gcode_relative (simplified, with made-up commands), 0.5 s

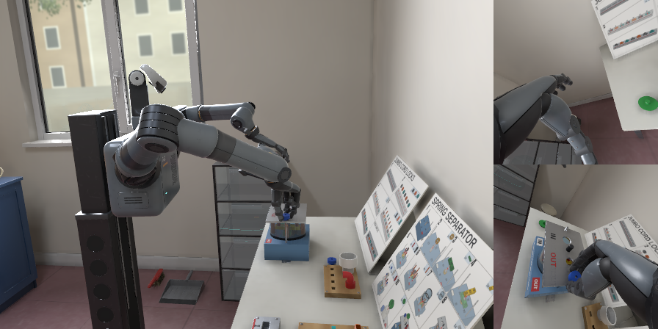R 509 -115 149, 1 0 -100, 62 78 1, 18, tips 17 28 123, 25 62 124, 6 64 124, -13 42 57. L 461 329 213, 0 0 -100, -96 -28 0, 96, tips 17 32 109, 31 -126 110, 6 -127 111, -20 -126 107. Base. Camera 478 -1294 573, -7 97 -22, 100 6 -5

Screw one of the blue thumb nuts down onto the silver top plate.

T1 G91 G1 X-0.5 Y0.2 Z0.1 A0.1 B0.2 C-1.6 S4.0
T1 M100 (thumb) -1.0 -4.7 1.1
T1 M100 (index) 0.8 3.1 0.8
T1 M100 (middle) 0.0 1.3 1.2
T1 M100 (ring) -0.2 1.8 -1.5
